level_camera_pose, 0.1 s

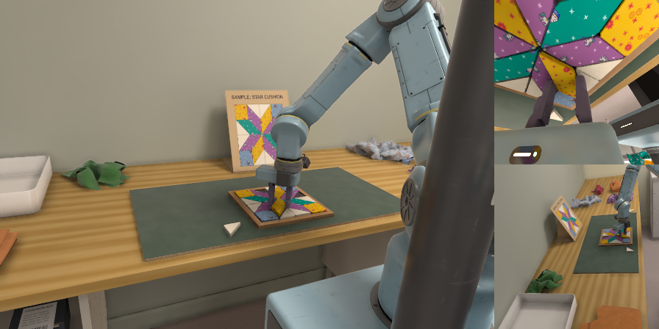R 111 362 787, 0 100 0, 92 0 -38, 31. Base. Camera 405, 1 32 95, 100 -4 0
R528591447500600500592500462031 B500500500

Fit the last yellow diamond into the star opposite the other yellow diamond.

R527592447500600500592500462029
